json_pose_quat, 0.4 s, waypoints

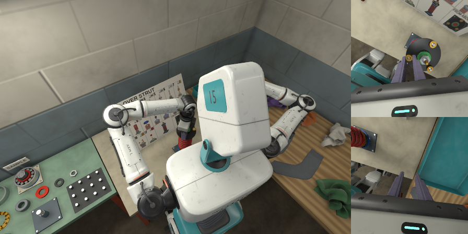R 372 -349 1027, 0 0 -100, 36 -93 0, 36. L 329 -33 1025, -1 0 -100, 73 -68 -1, 19. Base. Camera -102 238 1856, 54 -27 -80, -42 -91 2
{"right": {"position": [0.372, -0.349, 1.027], "rotation": [0.002, 0.984, 0.181, -0.002], "gripper": 0.036}, "left": {"position": [0.329, -0.033, 1.025], "rotation": [0.002, -0.916, -0.401, 0.003], "gripper": 0.019}, "base": [0.000, 0.000, 0.000]}

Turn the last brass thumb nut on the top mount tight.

{"right": {"position": [0.371, -0.350, 1.027], "rotation": [0.001, 0.983, 0.181, -0.002]}, "left": {"position": [0.328, -0.028, 1.025], "rotation": [0.003, -1.000, -0.018, 0.001], "gripper": 0.009}}
